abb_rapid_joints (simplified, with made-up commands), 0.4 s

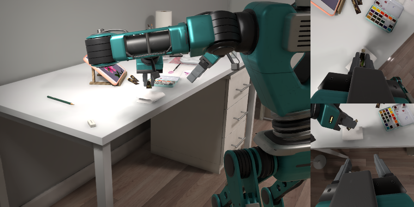R joints 92 4 -100 105 -124 57 -119, 395 165 846, 37 49 -79, 80 -60 0, 70. L joints 57 75 -66 117 60 -60 38, 480 322 806, 53 -8 -85, -15 -99 0, 17. Torso joints 85. Camera -776 579 1186, 92 -21 -34, -22 -98 0
T_ROB_R: MoveAbsJ [92.5,3.6,-100.2,105.0,-123.7,56.9,-118.8], v10, fine, tool0;
T_ROB_R: g_MoveTo 69.6;
T_ROB_L: MoveAbsJ [56.8,74.8,-66.4,116.8,59.5,-59.6,37.9], v10, fine, tool0;
T_ROB_L: g_MoveTo 17.4;
Set_torso [85.3];

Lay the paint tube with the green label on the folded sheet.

T_ROB_R: MoveAbsJ [92.5,3.5,-100.2,105.1,-123.7,56.9,-118.8], v10, fine, tool0;
T_ROB_L: MoveAbsJ [52.7,76.1,-68.1,118.1,55.3,-55.3,40.5], v100, fine, tool0;
T_ROB_L: g_MoveTo 14.8;
